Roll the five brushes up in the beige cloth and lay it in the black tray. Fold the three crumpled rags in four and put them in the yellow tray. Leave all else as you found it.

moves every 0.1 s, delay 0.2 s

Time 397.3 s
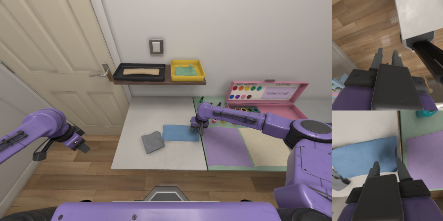C550 R548663340496600501600504497052e612580289 L406629298499600500587501451030e368577223 E500550

hold
hold
hold
R501503500
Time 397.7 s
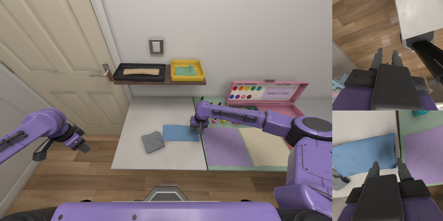C550 R548661339500600500600500497052e611578290 L406629298499600500587501451030e368577223 E500550

R503508500500501501500
R507514500500501502500e505510495
R509518501500501503500
R508519501500501504500
R506518501
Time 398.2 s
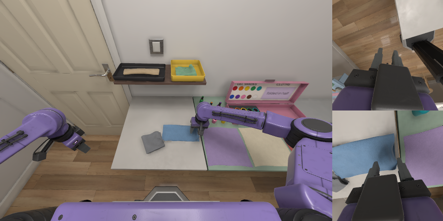C550 R550664339498600500600502496052e612580289 L406629298499600500587500451030e368577223 E500550

R503515500500501502500
R501512500
R500508500
R500506500
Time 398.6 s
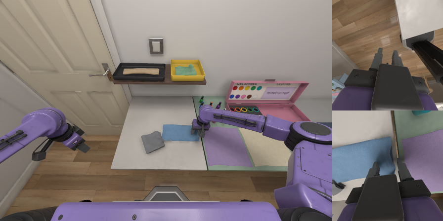C550 R551669339495600500600505495052e612582288 L406628298499600500587501451030e368577223 E500550

hold
hold
hold
R499501500500500501494
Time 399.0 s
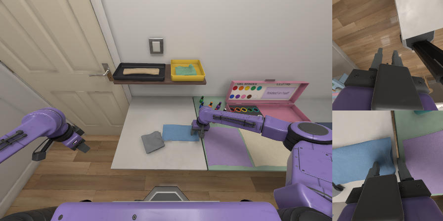C550 R551671340495600500600505495052e612583289 L406628298499600500587501451030e368577224 E500550

R498501500500500501490
R497501500
R497501500500500501495
R496501500
R496501500500500501496
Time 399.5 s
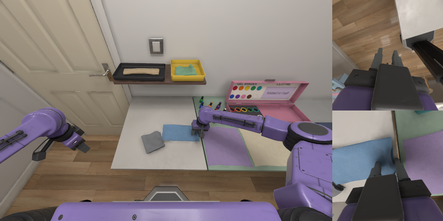C550 R551671340495600500600505495042e612583289 L406628298499600500587501451030e368577224 E500550

R496501500500500502500
R496501500500500502495
R496501500
R496501501500500502495
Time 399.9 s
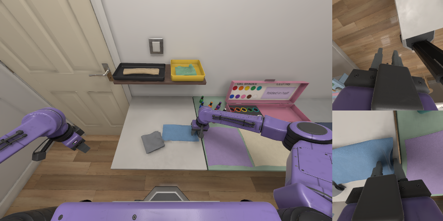C550 R550671340494600500600506495034e612583289 L406628298499600500587501451030e368577224 E500550

R495501501
R496501501500500503495
R496501501500500503500
R497501501500500503500
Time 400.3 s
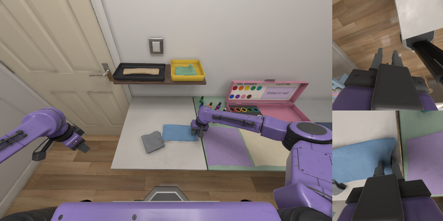C550 R549671340492600500600508495025e611583289 L406628298499600500587501451030e368577224 E500550

hold
hold
hold
R496501500500499503495
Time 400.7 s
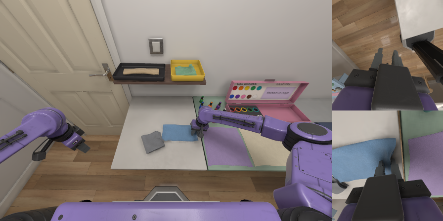C550 R548671340490600500599510495021e612583289 L406628298499600500587501451030e368577224 E500550

R495501500500499504491
R495501500500500505500
R496501501500500505496
R496501501500500507500
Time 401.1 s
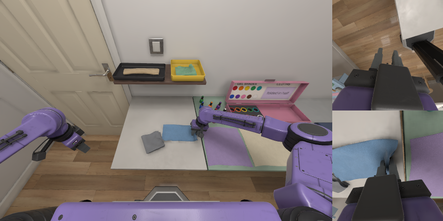C550 R548671340488599500599512496013e612583289 L406628298499600500587501451030e368577224 E500550

R496501501501500507497e506508492
R497502501501500506500e505507493
R497502501500500504503
hold
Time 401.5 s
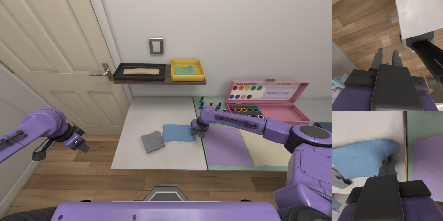C550 R546671340481598501598519495004e614585287 L406629298499600500587501451030e368577224 E500550

R498502500500500501497
hold
R498503500
hold
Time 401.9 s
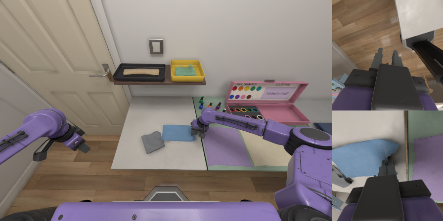C550 R546671340478598501598522495004e614586286 L406629298499600500587501451030e368577224 E500550

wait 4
R498501500500499499500
R498498500500499498500
R498495500500498497500
R499491501500498495500
R499487500500498495500
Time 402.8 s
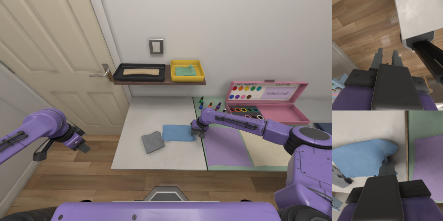C550 R546671340479598501598521496003e614586286 L406629298499600500587501451030e368577224 E500550

R498486500499499494500
R496485500499500494500
R494484500499500494500
R493483500500500495500
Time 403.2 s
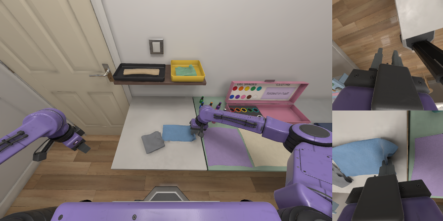C550 R545667340486599500599514498003e612583289 L406629298499600500587501451030e368577224 E500550

R493484500500500496500
R493486500500500497500e495494505
R495490501500500497500e494497505
R497494501
